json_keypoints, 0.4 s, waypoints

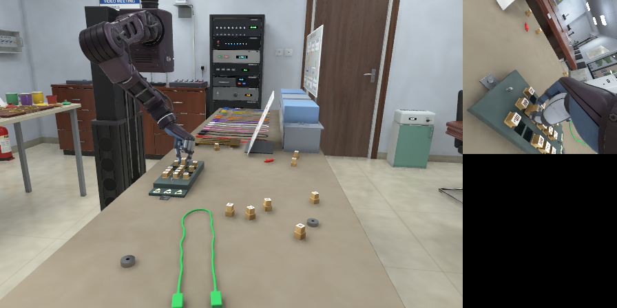R 249 -318 49, 1 -26 -97, 100 -4 2, 3, tips 13 27 105, 14 49 106, 6 37 57, -8 35 50, -18 34 46. Base. Camera 508 -1284 359, -11 95 -28, 99 11 1
{"arm": {"points": [247.7, -287.0, 165.3, 237.4, -317.3, 49.1, 260.6, -318.2, 49.6], "thumb": [12.9, 27.2, 105.2], "index": [14.0, 49.5, 105.8], "middle": [5.8, 36.6, 56.7], "ring": [-8.4, 34.8, 50.4], "little": [-18.2, 34.0, 45.5]}, "base": [0.0, 0.0, 0.000]}

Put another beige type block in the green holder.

{"arm": {"points": [247.8, -286.3, 155.1, 239.0, -317.3, 39.1, 259.0, -318.2, 39.5], "thumb": [14.1, 35.3, 103.1], "index": [15.0, 41.2, 103.2], "middle": [5.7, 36.6, 56.6], "ring": [-8.9, 34.0, 50.6], "little": [-17.9, 34.0, 45.4]}, "base": [0.1, 0.4, -0.001]}
